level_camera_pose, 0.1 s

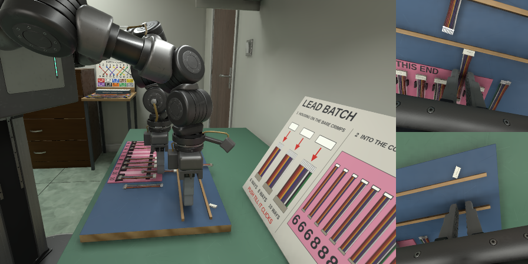R -16 293 470, 0 100 0, 13 0 -99, 14. L -105 304 645, 1 100 0, 13 0 -99, 14. Camera 339, 1 28 96, 100 -2 0
R496573368500600500513500401014 L474576411501600500513500401014

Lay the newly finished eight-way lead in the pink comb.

L474576411500600500513500401000
